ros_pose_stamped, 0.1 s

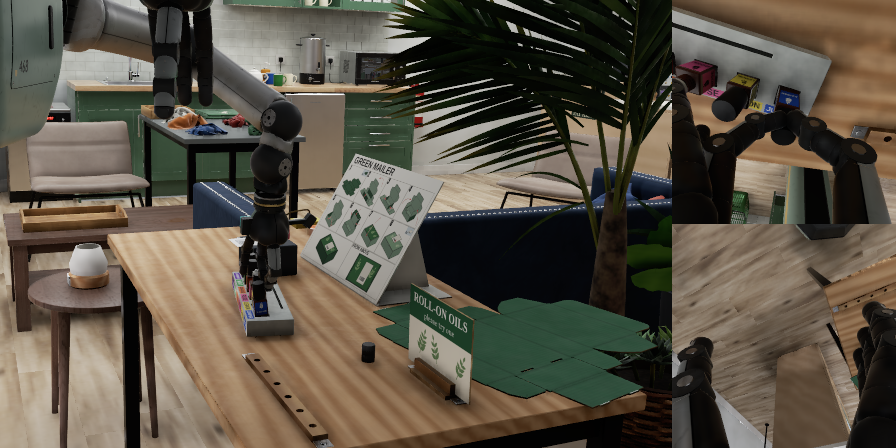R 367 -303 498, 0 0 -100, 0 100 0, 126, tips 0 -75 145, 23 74 147, 0 74 147, -23 74 147. L 444 361 100, -2 10 -99, 34 -93 -10, 0, tips 0 11 142, 23 -88 141, 0 -4 142, -23 -78 145. Base. Camera 487 -1164 566, 5 97 -22, 100 -5 3
right_pose: {position: {x: 0.3666, y: -0.3026, z: 0.4984}, orientation: {x: 0.000, y: -1.000, z: 0.001, w: 0.001}}
right_gripper: {position: 0.1261}
right_thumb: {thumb_x: 0.0000, thumb_y: -0.0753, thumb_z: 0.1451}
right_index: {index_x: 0.0230, index_y: 0.0737, index_z: 0.1467}
right_middle: {middle_x: 0.0000, middle_y: 0.0737, middle_z: 0.1467}
right_ring: {ring_x: -0.0230, ring_y: 0.0737, ring_z: 0.1467}
left_pose: {position: {x: 0.4436, y: 0.3607, z: 0.0997}, orientation: {x: -0.983, y: -0.175, z: 0.003, w: 0.052}}
left_gripper: {position: 0.0000}
left_thumb: {thumb_x: 0.0000, thumb_y: 0.0106, thumb_z: 0.1419}
left_index: {index_x: 0.0230, index_y: -0.0878, index_z: 0.1409}
left_middle: {middle_x: 0.0000, middle_y: -0.0042, middle_z: 0.1420}
left_ring: {ring_x: -0.0230, ring_y: -0.0776, ring_z: 0.1451}
base: {forward: 0.0000, left: 0.0000, turn_left: 0.000}

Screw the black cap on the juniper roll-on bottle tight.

right_pose: {position: {x: 0.3657, y: -0.3030, z: 0.4986}, orientation: {x: 0.000, y: -1.000, z: 0.000, w: 0.001}}
right_index: {index_x: 0.0230, index_y: 0.0736, index_z: 0.1468}
right_middle: {middle_x: 0.0000, middle_y: 0.0736, middle_z: 0.1468}
right_ring: {ring_x: -0.0230, ring_y: 0.0736, ring_z: 0.1468}
left_pose: {position: {x: 0.4382, y: 0.3593, z: 0.0988}, orientation: {x: -0.992, y: -0.111, z: 0.004, w: 0.053}}
left_thumb: {thumb_x: 0.0000, thumb_y: -0.0064, thumb_z: 0.1339}
left_index: {index_x: 0.0230, index_y: -0.0882, index_z: 0.1404}
left_middle: {middle_x: 0.0000, middle_y: 0.0178, middle_z: 0.1290}
left_ring: {ring_x: -0.0230, ring_y: -0.0780, ring_z: 0.1454}
base: {forward: 0.0000, left: 0.0001, turn_left: 0.000}
